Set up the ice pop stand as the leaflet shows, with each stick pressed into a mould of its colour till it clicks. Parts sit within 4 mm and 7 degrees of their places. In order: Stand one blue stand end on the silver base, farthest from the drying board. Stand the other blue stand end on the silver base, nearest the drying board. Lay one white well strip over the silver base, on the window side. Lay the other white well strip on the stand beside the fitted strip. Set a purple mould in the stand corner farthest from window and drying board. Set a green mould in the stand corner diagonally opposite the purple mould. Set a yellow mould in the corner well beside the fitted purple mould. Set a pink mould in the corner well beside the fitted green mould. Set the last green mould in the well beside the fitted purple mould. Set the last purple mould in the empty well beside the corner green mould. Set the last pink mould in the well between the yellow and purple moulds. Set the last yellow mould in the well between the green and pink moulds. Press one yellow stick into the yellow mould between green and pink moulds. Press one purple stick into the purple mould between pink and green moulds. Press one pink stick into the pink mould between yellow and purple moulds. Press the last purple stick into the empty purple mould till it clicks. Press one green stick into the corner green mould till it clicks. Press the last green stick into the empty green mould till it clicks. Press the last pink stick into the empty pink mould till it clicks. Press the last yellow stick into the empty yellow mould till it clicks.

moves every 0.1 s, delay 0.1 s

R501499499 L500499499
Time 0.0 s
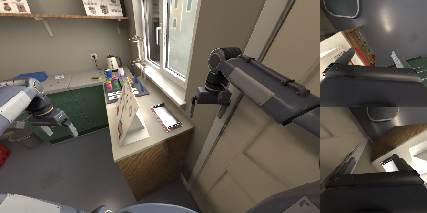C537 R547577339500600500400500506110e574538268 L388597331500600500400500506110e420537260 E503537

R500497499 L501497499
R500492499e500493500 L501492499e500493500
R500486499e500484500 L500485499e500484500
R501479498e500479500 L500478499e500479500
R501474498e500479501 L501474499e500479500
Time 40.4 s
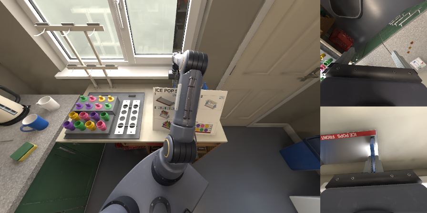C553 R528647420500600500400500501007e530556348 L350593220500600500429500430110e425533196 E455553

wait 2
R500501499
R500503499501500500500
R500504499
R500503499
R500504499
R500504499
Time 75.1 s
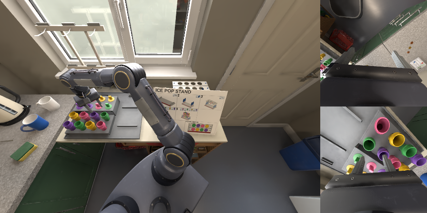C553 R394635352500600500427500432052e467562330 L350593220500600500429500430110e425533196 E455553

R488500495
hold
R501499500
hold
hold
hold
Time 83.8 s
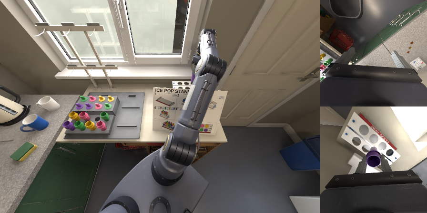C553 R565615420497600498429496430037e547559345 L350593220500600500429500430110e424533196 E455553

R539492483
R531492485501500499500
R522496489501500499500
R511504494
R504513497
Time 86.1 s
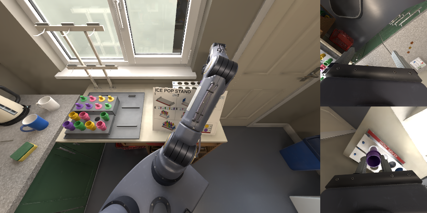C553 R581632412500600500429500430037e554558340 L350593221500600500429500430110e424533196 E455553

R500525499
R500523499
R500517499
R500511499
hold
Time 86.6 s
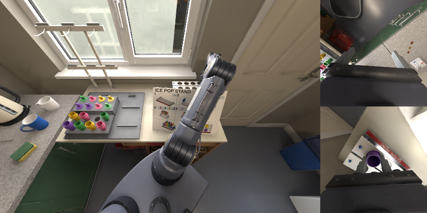C553 R581644412500600500429500430037e555561342 L350593220500600500429500430110e424533196 E455553

R500500498
hold
hold
R500500499500500500515
hold
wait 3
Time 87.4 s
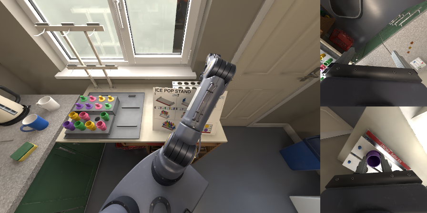C553 R581645412500600500429500430044e555561343 L350593221500600500429500430110e424533196 E455553

hold
R500497499
R500488499
R498479499
R485476500
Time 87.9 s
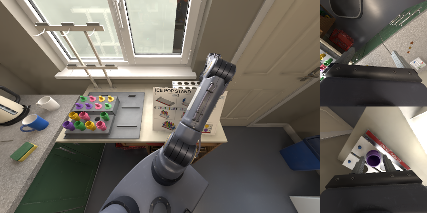C553 R581643412500600500429500430052e555561342 L350593220500600500429500430110e424533196 E455553

R469478501
R457487502
R450495503
R449499503
R447499503
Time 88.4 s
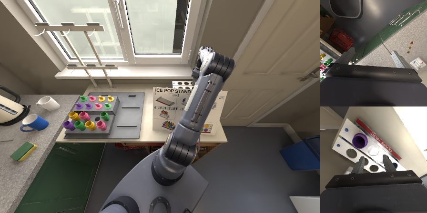C553 R560635414500600500429500430052e546553340 L350593221500600500429500430110e424533196 E455553

R448499503
R448499504
R448499503e488500506
R448499503
R448499503
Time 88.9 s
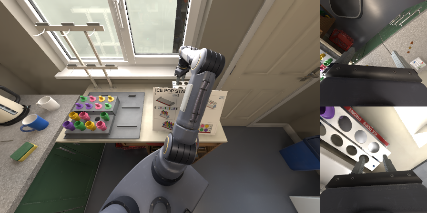C553 R534635416500600500429500430052e540552342 L350593221500600500429500430110e424533196 E455553

R449500503
R449499503
R448499503
R448499503
R447500503
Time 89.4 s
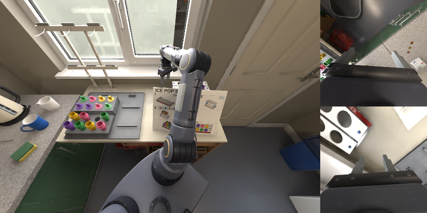C553 R502635419500600500429500430052e527556349 L350593220500600500429500430110e425533196 E455553

R449499504
R449499503
R447499500
R448499497
R450499491
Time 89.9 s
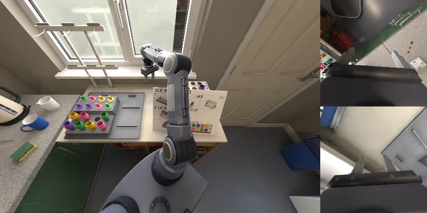C553 R476635421500600500429500430052e514561354 L350593220500600500429500430110e425533196 E455553

R451500486
R453499479
R455499473
R460499467
R464500463e488493491
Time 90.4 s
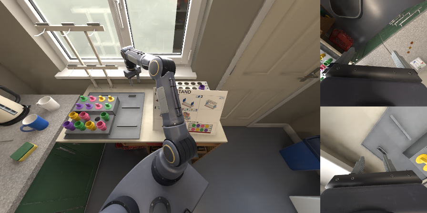C553 R449635412500600500429500430052e500564353 L350593220500600500429500430110e425533196 E455553

R467500458
R471499456
R473499456
R473499456
R473499456
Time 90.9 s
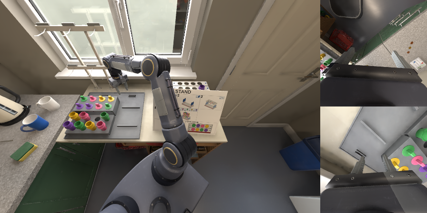C553 R429635387500600500429500430052e492557345 L350593220500600500429500430110e425533196 E455553

R473499454
R473500454
R474500456
R474499456
R475499458
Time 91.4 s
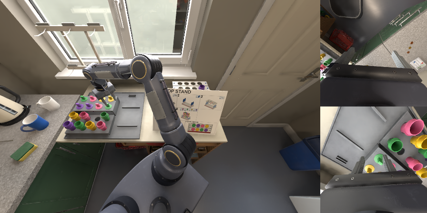C553 R414635362500600500429500430052e484554337 L350593220500600500429500430110e425533196 E455553

R481499468e487503492
R488499479
R495500490
hold
hold
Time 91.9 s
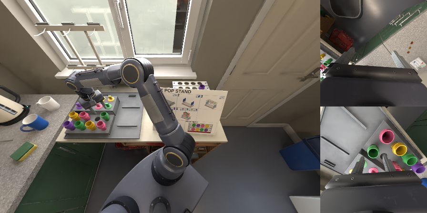C553 R406635350500600500429500430052e479554334 L350593220500600500429500430110e425533196 E455553

R502499500
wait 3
R502500501
hold
hold
R502499500
hold
R502504500
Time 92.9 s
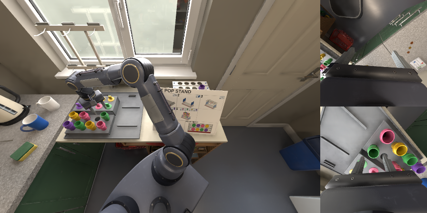C553 R406635350500600500429500430052e480554334 L350593220500600500429500430110e425533196 E455553

R501513500
R501520500
R502525500
R502524499
R501518499
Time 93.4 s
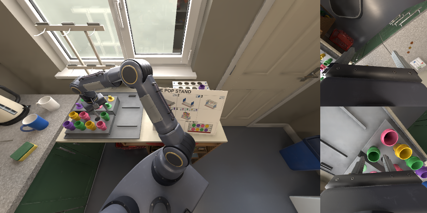C553 R406643350500600500429500430052e478556335 L350593220500600500429500430110e425533196 E455553

R501510500
hold
R501500500
R501499500500500500460
R501499500500500500460
R501499499500500500460
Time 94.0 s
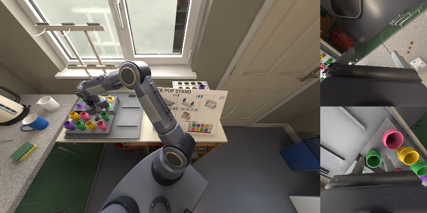C553 R406649350500600500429500430052e476558336 L350593220500600500429500430110e425533196 E455553

hold
R502499500500500500460
hold
hold
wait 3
R501489500
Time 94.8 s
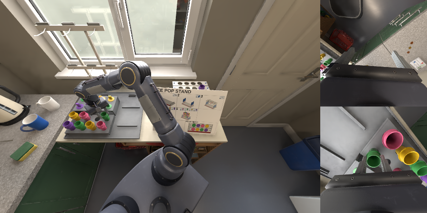C553 R406649350500600500429500430037e476558336 L350593220500600500429500430110e425533196 E455553

R501477500
R503463500
R507455503
R518457510
R531466517
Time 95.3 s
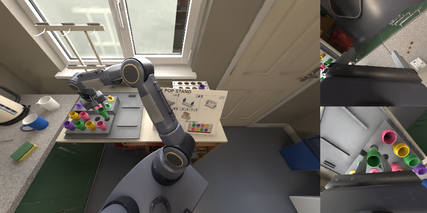C553 R408632351500600500429500429037e484551333 L350593220500600500429500430110e425533196 E455553

R540480522
R545491525
R547497527
R547498526
R547497526
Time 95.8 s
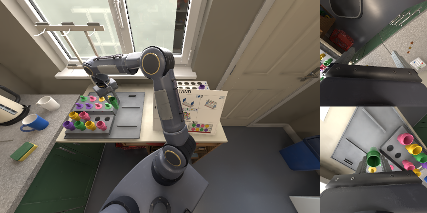C553 R431624364500600500429500430037e502544334 L350593220500600500429500430110e425533196 E455553

R548497527e531495502
R547498526
R547498526
R547497526
R547497526
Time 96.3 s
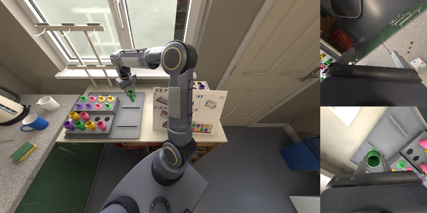C553 R456623379500600500429500429037e517542333 L350593220500600500429500430110e425533196 E455553

R546498526
R547497526
R547497526
R547497526
R546498526
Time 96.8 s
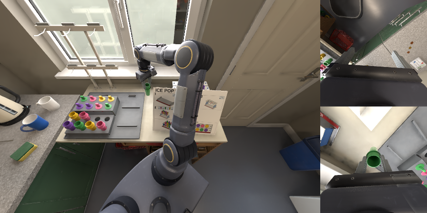C553 R481622394500600500429500429037e526542332 L350593220500600500429500430110e425533196 E455553

R547498526
R547498526
R547498526
R547497526
R546497526
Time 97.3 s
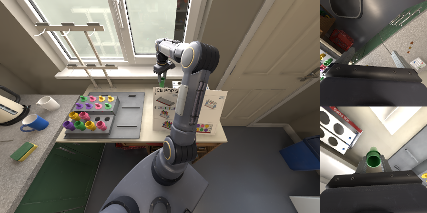C553 R505621407500600500429500429037e530544335 L350593220500600500429500430110e425533196 E455553

R547498526
R547498526
R546497525
R543497524
R534498518
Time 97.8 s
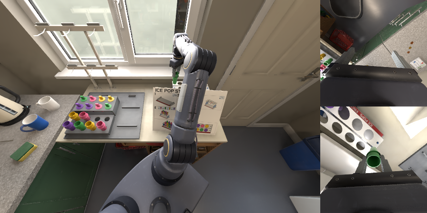C553 R530620421500600500429500429037e534552344 L350593220500600500429500430110e424533196 E455553

R523499512
R510499505
R503499500
R500498499
hold
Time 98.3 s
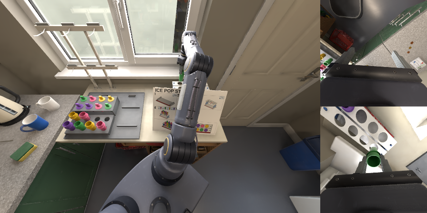C553 R541620427500600500429500430037e536559349 L350593220500600500429500430110e424533196 E455553

R500501499
R500508499
R500517499
R500524499
R500527499
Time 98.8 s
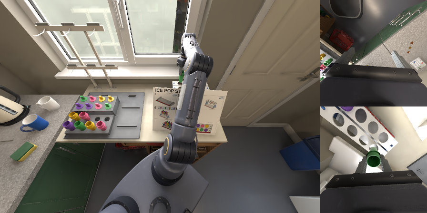C553 R541624428500600500429500430037e536559350 L350593220500600500429500430110e424533196 E455553

R500527498
R500527498e506506503
R500525499e506507504
R501522499e502506504
R501517499
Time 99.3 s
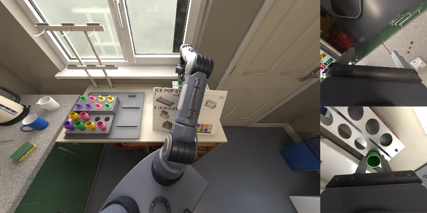C553 R540639428500600500429500430037e538562351 L350593220500600500429500430110e424533196 E455553

R500511499
R500505499
hold
hold
R500499498500500500515
hold
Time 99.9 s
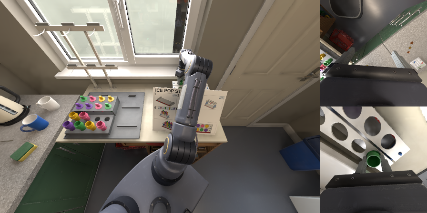C553 R540645427500600500429500430037e538564352 L350593220500600500429500430110e424533196 E455553

hold
hold
hold
hold
R500494499
R500483499
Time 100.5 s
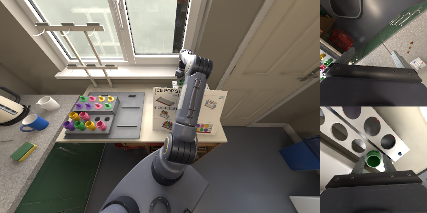C553 R540645427500600500429500430052e538563352 L350593220500600500429500430110e424533196 E455553

R492476496
R478476490
R464484484
R454492480
R450497479
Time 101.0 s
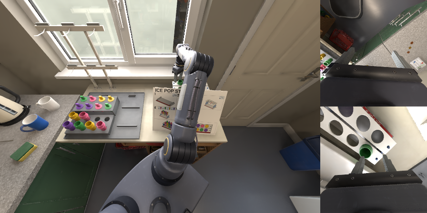C553 R529635423500600500429500430052e533555347 L350593220500600500429500430110e424533196 E455553

R449499479
R450499478
R451499478
R451499479
R451499479
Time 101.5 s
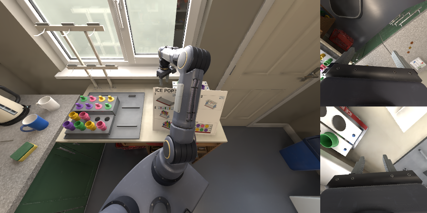C553 R501635412500600500429500430052e526549342 L350593220500600500429500430110e425533196 E455553

R450499478
R451500478
R450499477
R452499475
R452500473
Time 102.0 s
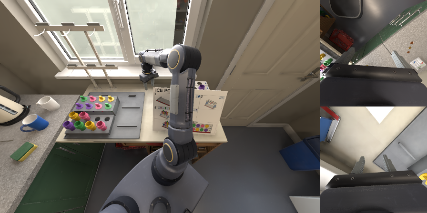C553 R473635400500600500429500430052e516548341 L350593220500600500429500430110e425533196 E455553

R454500472
R456499471
R456499469e481502499
R457499467
R458500466
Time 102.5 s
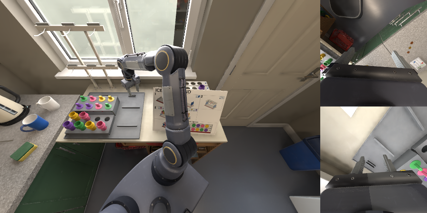C553 R448635384500600500429500430052e505548340 L350593220500600500429500430110e425533196 E455553

R458500464
R460500464
R461499464
R462499464
R461500464
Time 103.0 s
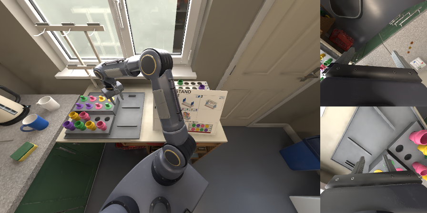C553 R427635367500600500429500430052e494549337 L350593220500600500429500430110e425533196 E455553

R460500463
R460499463
R461499463
R462500464
R461500464
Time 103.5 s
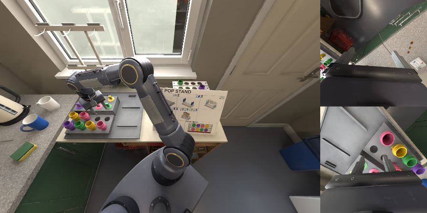C553 R405635347501600500429501430052e478552330 L350593220500600500429500430110e425533196 E455553

R467500469
R477499478
R487499487
hold
hold
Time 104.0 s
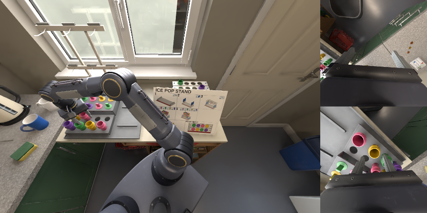C553 R389635332500600500429500430052e465558323 L350593220500600500429500430110e425533196 E455553

hold
hold
R501508500
R501518500e497507506
R502524501
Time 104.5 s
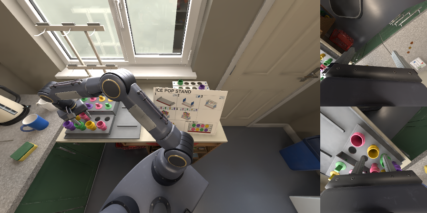C553 R389638333500600500429500430052e464560324 L350593220500600500429500430110e425533196 E455553

R502524500
R502521500
R501515500
R501508500
hold
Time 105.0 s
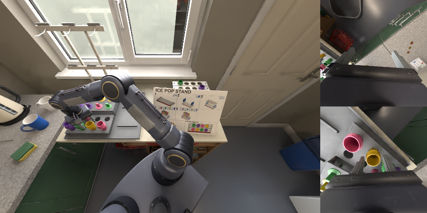C553 R389649333500600500429500430052e462563325 L350593220500600500429500430110e425533196 E455553

hold
R502498500500500501460
R502499500500500501460
R501499500500500500460
hold
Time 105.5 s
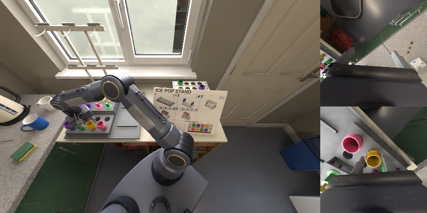C553 R389649333500600500429500430052e462563326 L350593220500600500429500430110e425533196 E455553

R501499499500500500460
R502499500500500500490
R502499500500500500490
R501499500500500500490
R501499500
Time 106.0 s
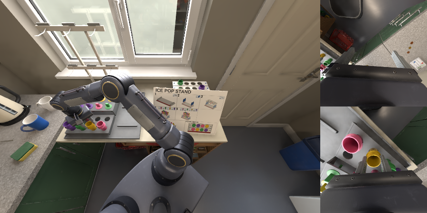C553 R389649333500600500429500430037e462563325 L350593220500600500429500430110e425533196 E455553

hold
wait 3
R502489500
R502477500
R501463500
R502453500
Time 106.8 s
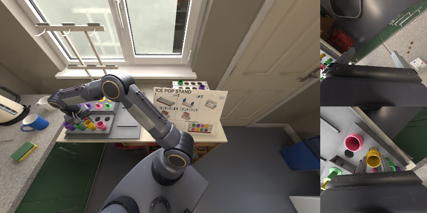C553 R389645333500600500429500430037e463561325 L350593220500600500429500430110e425533196 E455553

R507449503
R515452507
R527463515
R538475522
R545488524
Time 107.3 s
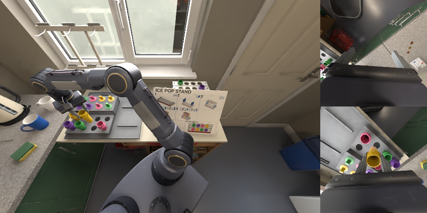C553 R395620336500600500429500430037e472552324 L350593220500600500429500430110e425533196 E455553

R547495525
R546497525
R546497525
R547497526
R547497525
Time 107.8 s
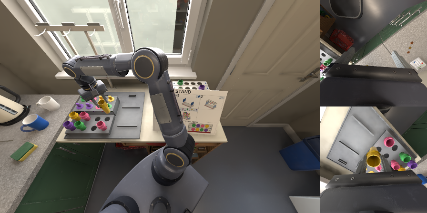C553 R422617351500600500429500430037e498541328 L350593220500600500429500430110e425533196 E455553

R547497526
R547497526
R547498525
R547498526
R546497525
